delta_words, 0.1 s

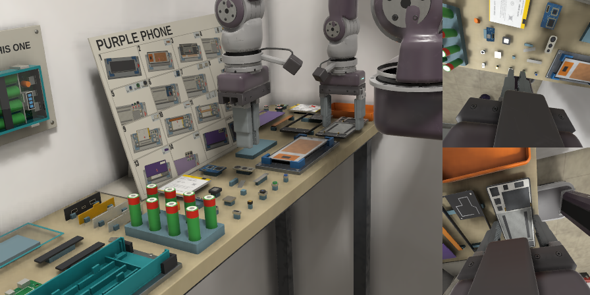R 263 372 1272, 1 100 -1, 83 -1 -55, 71. L 26 290 931, 0 100 0, 55 0 84, 12. Base. Camera 394, -2 31 95, 100 7 0

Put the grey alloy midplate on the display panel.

R up 8 close 8 B500500500
